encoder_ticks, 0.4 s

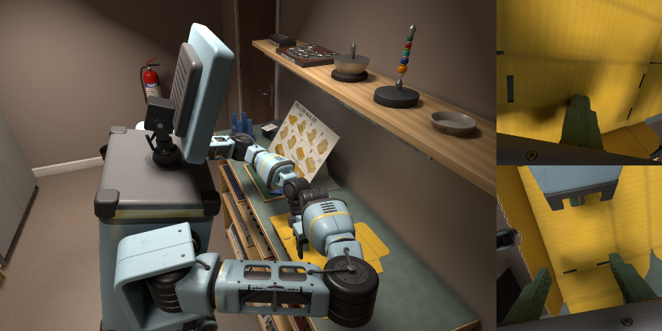R joints 106 27 -99 108 86 -81 -9, 427 -83 87, 7 0 -100, 100 1 7, 70. L joints 86 28 -89 98 85 -56 64, 445 -4 15, 0 -51 -86, -4 -86 51, 0. Torso joints 489. Base. Camera 79 -664 848, 21 81 -55, 96 -27 -3
3259,2360,925,3280,3021,1122,1945,70,3025,2362,1032,3160,3010,1411,2782,0,489,0,0,2048

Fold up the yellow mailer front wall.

3265,2350,930,3164,3068,1117,1856,70,3035,2373,1039,3198,2992,1408,2819,0,488,0,0,2048
